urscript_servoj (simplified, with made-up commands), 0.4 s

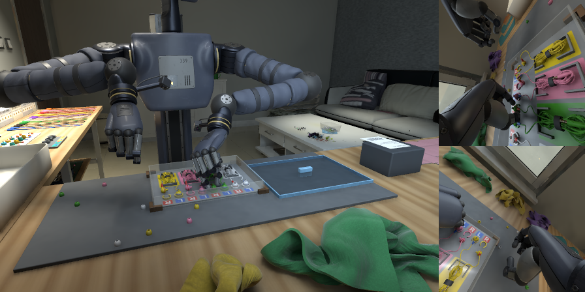R joints 71 50 -75 124 45 -85 71, 506 -162 105, 0 0 -100, 100 0 0, 11, tips 17 29 106, 17 66 108, 6 43 74, -10 40 66, -21 39 60. L joints 72 32 -93 114 27 -57 33, 523 11 31, 40 13 -91, -52 85 -11, 7, tips 15 -30 125, 16 -62 126, 6 -44 65, -10 -42 58, -22 -41 53. Torso joints 552. Base. Camera 1110 -147 324, -91 28 -30, 29 96 -2
right: servoj([1.2476, 0.8689, -1.3093, 2.1669, 0.7896, -1.4856, 1.2462])
right: rq_move(226)
right: set_thumb([0.017, 0.029, 0.106])
right: set_index([0.017, 0.066, 0.108])
right: set_middle([0.006, 0.043, 0.074])
right: set_ring([-0.010, 0.040, 0.066])
right: set_little([-0.021, 0.039, 0.060])
left: servoj([1.2480, 0.5663, -1.6293, 1.9873, 0.4630, -0.9964, 0.5738])
left: rq_move(235)
left: set_thumb([0.015, -0.030, 0.125])
left: set_index([0.016, -0.062, 0.126])
left: set_middle([0.006, -0.044, 0.065])
left: set_ring([-0.010, -0.042, 0.058])
left: set_little([-0.022, -0.041, 0.053])
set_torso([0.552])
set_base([0.000, 0.000, 0.0000])

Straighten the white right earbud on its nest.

right: servoj([1.2478, 0.8680, -1.3095, 2.1665, 0.7895, -1.4863, 1.2465])
right: set_index([0.017, 0.065, 0.108])
right: set_middle([0.006, 0.043, 0.075])
left: servoj([1.3651, 0.6253, -1.6134, 1.9929, 0.7419, -0.8969, 0.3846])
left: rq_move(226)
left: set_thumb([0.015, -0.027, 0.125])
left: set_index([0.015, -0.065, 0.126])
left: set_middle([0.006, -0.044, 0.070])
left: set_ring([-0.010, -0.040, 0.061])
left: set_little([-0.021, -0.038, 0.058])
set_base([0.000, 0.000, 0.0002])
